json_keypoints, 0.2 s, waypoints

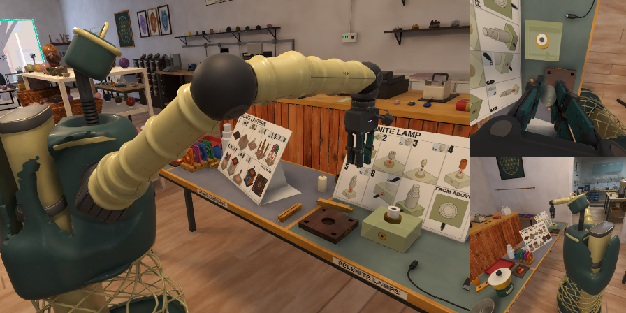R 794 -361 236, 0 0 -100, -98 -21 0, 21. Base. Camera 201 -1086 593, 26 90 -35, 95 -30 -7
{"arm": {"points": [794.0, -361.2, 356.0, 814.3, -357.0, 236.0, 773.7, -365.6, 236.0]}, "base": [0.0, 0.0, 0.000]}

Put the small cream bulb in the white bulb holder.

{"arm": {"points": [794.7, -359.6, 356.5, 804.4, -357.9, 236.5, 784.7, -362.1, 236.5]}, "base": [0.0, 0.0, -0.026]}
